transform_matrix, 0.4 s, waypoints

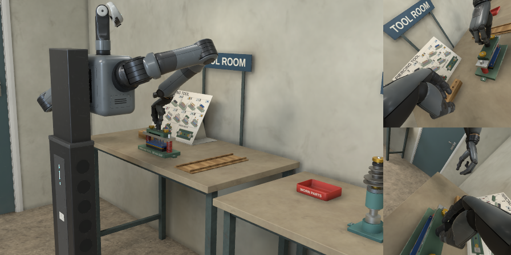R 400 91 961, 1 0 -100, 10 99 0, 17, tips 15 27 123, 25 59 125, 6 61 124, -14 43 56. L 378 389 1015, 0 0 -100, -89 46 0, 18, tips 17 -29 124, 25 -64 125, 6 -64 125, -13 -40 67. Base. Camera -891 -1736 1393, 62 75 -20, 77 -64 1
right matrix: -0.995 0.104 0.005 0.400 0.104 0.995 -0.003 0.091 -0.006 -0.002 -1.000 0.961; gripper: 0.017; thumb: 0.015 0.027 0.123; index: 0.025 0.059 0.125; middle: 0.006 0.061 0.124; ring: -0.014 0.043 0.056
left matrix: -0.460 -0.888 -0.002 0.378 -0.888 0.460 -0.003 0.389 0.003 0.000 -1.000 1.015; gripper: 0.018; thumb: 0.017 -0.029 0.124; index: 0.025 -0.064 0.125; middle: 0.006 -0.064 0.125; ring: -0.013 -0.040 0.067
base: 0.000 0.000 0.000

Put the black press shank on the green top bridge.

right matrix: -0.791 0.612 0.003 0.400 0.612 0.791 0.002 0.092 -0.001 0.004 -1.000 0.961; gripper: 0.002; thumb: 0.018 0.040 0.120; index: 0.024 0.050 0.122; middle: 0.006 0.057 0.123; ring: -0.013 0.042 0.057
left matrix: -0.460 -0.888 -0.001 0.378 -0.888 0.460 -0.002 0.388 0.002 0.001 -1.000 1.016
